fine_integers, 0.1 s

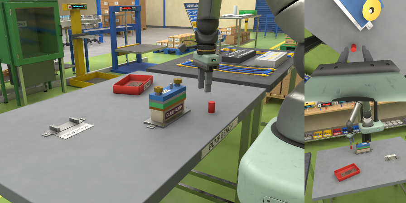R 416 -287 97, 0 0 -100, 78 -63 0, 42. Base. Camera 6 637 383, 54 -78 -32, -83 -56 -1
41613,-28672,9671,-28323,-13519,-12,4211,0,0,0

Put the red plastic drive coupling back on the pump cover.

39396,-30076,6971,-27833,-14499,-11,4210,-4,-6,0
